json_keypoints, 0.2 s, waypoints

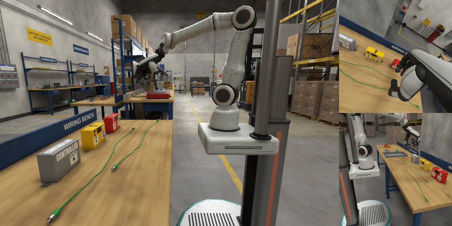R 499 -136 325, 1 11 -99, 99 -15 -1, 15, tips 24 41 155, 25 93 157, 9 62 105, -14 57 94, -30 55 85. Base. Camera 333 902 362, 2 -98 -20, -100 -2 0
{"arm": {"points": [498.2, -149.5, 443.9, 481.9, -133.7, 324.7, 516.8, -138.9, 324.5], "thumb": [24.4, 40.7, 154.8], "index": [24.7, 92.7, 156.8], "middle": [8.8, 61.8, 105.4], "ring": [-14.4, 57.0, 94.0], "little": [-30.0, 55.5, 84.8]}, "base": [0.0, 0.0, 0.000]}

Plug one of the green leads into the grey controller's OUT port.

{"arm": {"points": [521.9, -101.2, 443.0, 507.0, -83.6, 324.0, 541.4, -89.3, 323.9], "thumb": [24.8, 41.1, 155.0], "index": [24.6, 93.0, 156.4], "middle": [8.8, 62.0, 105.2], "ring": [-14.5, 57.3, 93.8], "little": [-29.6, 55.6, 85.0]}}
